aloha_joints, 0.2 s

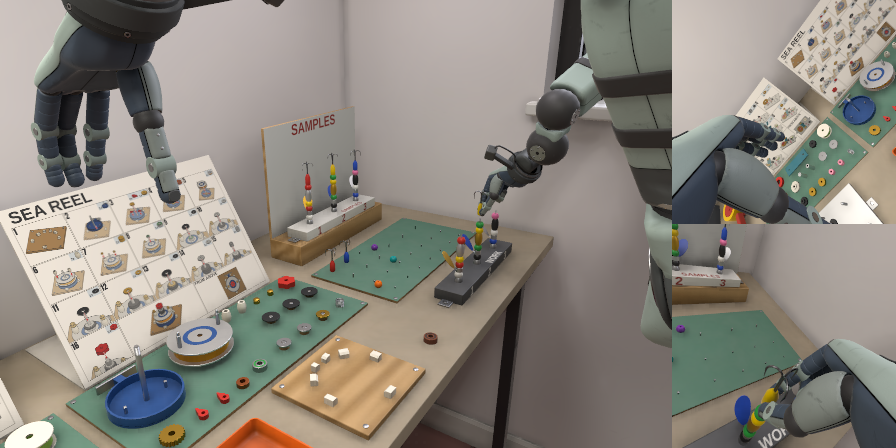R joints 143 42 34 136 70 26 60, 460 -293 931, 37 21 -91, 51 -86 0, 3, tips 12 27 105, 13 47 106, 5 37 54, -8 35 49. L joints 162 16 -65 67 -70 -44 6, 435 504 1198, -1 0 -100, -100 0 1, 81, tips 13 10 103, 18 -89 104, 3 -89 105, -11 -90 102. Torso joints 668. Base. Camera 107 697 1294, 56 -75 -36, -81 -59 -3
[2.822, 0.284, -1.131, 1.178, -1.218, -0.772, 0.099, 1.00, 0.013, 0.010, 0.103, 0.018, -0.089, 0.104, 0.003, -0.089, 0.105, -0.011, -0.090, 0.102, 2.499, 0.731, 0.593, 2.382, 1.214, 0.447, 1.050, 0.03, 0.012, 0.027, 0.105, 0.013, 0.047, 0.106, 0.005, 0.037, 0.054, -0.008, 0.035, 0.049, 0.668, 0.000, 0.000, 0.000]

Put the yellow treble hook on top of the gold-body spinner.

[2.822, 0.284, -1.131, 1.178, -1.218, -0.772, 0.099, 1.00, 0.013, 0.010, 0.103, 0.018, -0.089, 0.104, 0.003, -0.089, 0.105, -0.011, -0.090, 0.102, 2.517, 0.806, 0.585, 2.372, 1.174, 0.437, 0.985, 0.00, 0.014, 0.036, 0.102, 0.014, 0.039, 0.104, 0.005, 0.037, 0.054, -0.008, 0.036, 0.048, 0.668, 0.000, 0.000, 0.000]
